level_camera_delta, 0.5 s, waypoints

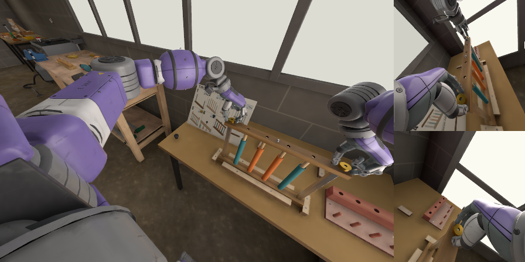R 457 357 216, 0 100 0, 82 0 -57, 30, tips 15 24 124, 24 70 125, 6 70 126, -10 41 60. L 151 356 443, 0 100 0, -98 0 18, 29, tips 17 -25 124, 24 -68 125, 6 -69 125, -10 -41 59. Base. Head 37 44. Camera 664, 0 70 72, 100 0 0

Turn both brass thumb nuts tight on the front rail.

R501499499500423500501t500499500i500501500m500500500r500499505 L499501499500423500502t498502500i500499500m500500500r500501506 B500500500
